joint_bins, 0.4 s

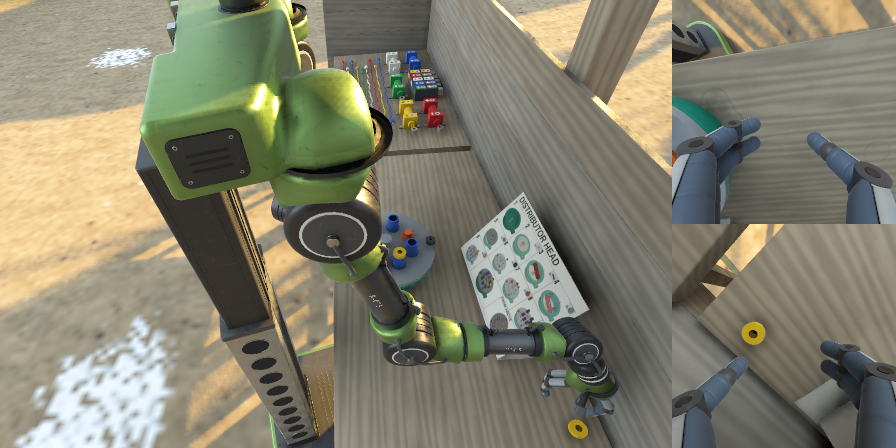R joints 16 12 75 -26 -55 -137, 569 -398 932, 0 0 -100, -64 76 0, 79, tips 0 -49 145, 12 47 146, -12 48 147. L joints 43 -12 108 -13 -58 -159, 336 491 967, -1 -1 -100, 48 88 -1, 50, tips 0 34 146, 12 -33 146, -12 -33 147. Torso joints 827. Base. Camera 16 -561 1888, 13 68 -72, 96 -26 -7

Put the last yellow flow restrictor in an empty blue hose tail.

134 153 70 106 150 166 161 128 128 128 128 128 128 128 128 128 129 128 128 129 128 127 102 128 128 128 128 128 128 128 128 128 128 128 128 128
